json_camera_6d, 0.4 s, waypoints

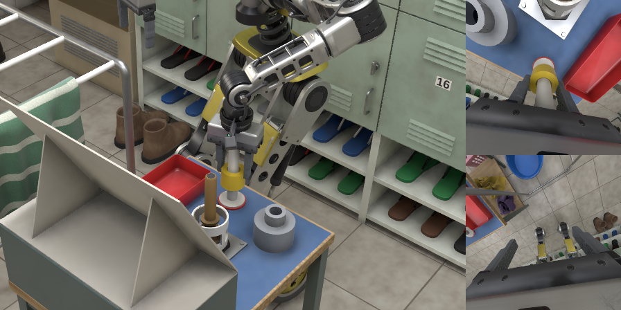R -229 -293 1848, -4 79 61, -58 -51 63, 110. L 2 30 1694, -4 79 62, -93 -25 26, 50. Camera 1147, 4 -79 -61
{"right": {"position": [-0.229, -0.293, 1.848], "rotation": [-0.812, 0.332, -0.480, -0.583, -0.512, 0.631], "gripper": 0.110}, "left": {"position": [0.002, 0.030, 1.694], "rotation": [-0.361, 0.564, -0.743, -0.932, -0.250, 0.263], "gripper": 0.050}}

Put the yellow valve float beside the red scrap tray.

{"right": {"position": [-0.229, -0.293, 1.848], "rotation": [-0.812, 0.332, -0.480, -0.583, -0.512, 0.632], "gripper": 0.110}, "left": {"position": [0.002, 0.029, 1.693], "rotation": [-0.353, 0.561, -0.749, -0.935, -0.246, 0.256], "gripper": 0.071}}
